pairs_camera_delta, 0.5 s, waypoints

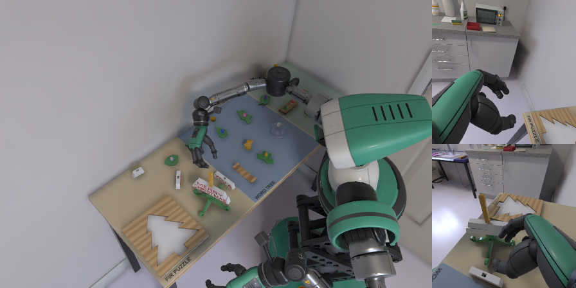R -24 63 1353, 46 81 36, -64 59 -49, 40, tips 15 19 124, 24 75 126, 6 75 126, -10 41 65, -22 39 59. L 6 353 937, -55 9 83, 63 -60 49, 40, tips 15 -19 124, 24 -74 125, 7 -74 125, -10 -40 66, -21 -39 60. Base. Camera 1235, 0 -63 -78

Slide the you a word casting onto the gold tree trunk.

R: position x=+25 y=+32 z=+78 rotation rx=-0.1 ry=+1.5 rz=+1.7 grip=-1 thumb thumb_x=+0 thumb_y=+0 thumb_z=+0 index index_x=+0 index_y=+0 index_z=+0 middle middle_x=+0 middle_y=+0 middle_z=+0 ring ring_x=+0 ring_y=-1 ring_z=+1 little little_x=+0 little_y=+0 little_z=+0 | L: position x=-1 y=+1 z=+0 rotation rx=+0.0 ry=+0.0 rz=-0.1 grip=-1 thumb thumb_x=+0 thumb_y=+0 thumb_z=+0 index index_x=+0 index_y=+0 index_z=+0 middle middle_x=+0 middle_y=+0 middle_z=+0 ring ring_x=+0 ring_y=+0 ring_z=+0 little little_x=+0 little_y=+0 little_z=+0 | base forward=+0 left=+0 turn_left=+0.0
